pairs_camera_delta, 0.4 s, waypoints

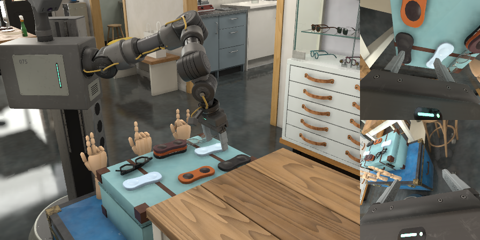R -676 73 1162, 72 68 -12, -61 54 -58, 110. L 123 74 1220, 23 84 50, -55 -31 77, 76. Camera 789, -5 -92 -38

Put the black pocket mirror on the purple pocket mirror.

R: position x=+0 y=+0 z=+0 rotation rx=+0.0 ry=+0.0 rz=-0.1 | L: position x=+53 y=+29 z=-17 rotation rx=+7.6 ry=+3.2 rz=-12.9
